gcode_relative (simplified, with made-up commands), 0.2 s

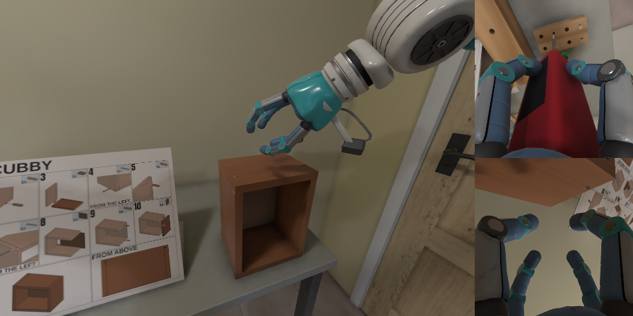R 467 -92 317, 49 59 -64, -26 80 54, 45, tips 0 -29 123, 29 0 123, 0 29 123, -29 0 123. L 354 670 226, 1 0 -100, -61 80 0, 35, tips 0 25 123, 24 0 123, 0 -24 123, -25 0 123. Base. Head -6 21. Camera 169 -9 390, 93 -10 -36, -11 -99 0

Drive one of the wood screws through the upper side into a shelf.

T1 G91 G1 X1.6 Y-1.8 Z-0.5 A0.2 B2.0 C-1.5 S34.8
T1 M100 (thumb) 0.0 6.3 -0.2
T1 M100 (index) -5.0 0.0 -0.8
T1 M100 (middle) 0.0 -5.4 0.1
T1 M100 (ring) 6.1 0.0 0.0
T2 G91 G1 X-3.3 Y-11.3 Z7.5 A0.0 B0.1 C-1.0 S20.7
